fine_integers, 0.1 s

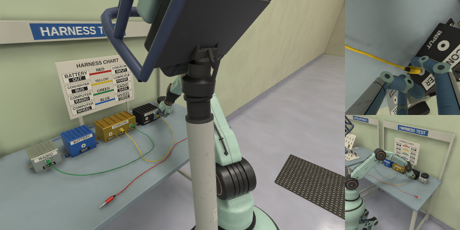R 605 -268 47, 45 0 -89, 89 1 45, 38, tips 0 28 102, 23 13 146, -23 13 147. Base. Camera -201 460 638, 61 -64 -46, -71 -70 2
60502,-26763,4719,19487,19685,4704,3831,0,2800,10243,2339,1342,14636,-2313,1292,14653,0,0,0

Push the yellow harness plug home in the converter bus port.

60513,-26777,4702,19490,19684,4704,2485,0,2806,10195,1439,842,14836,-1313,792,14853,-10,-4,-1
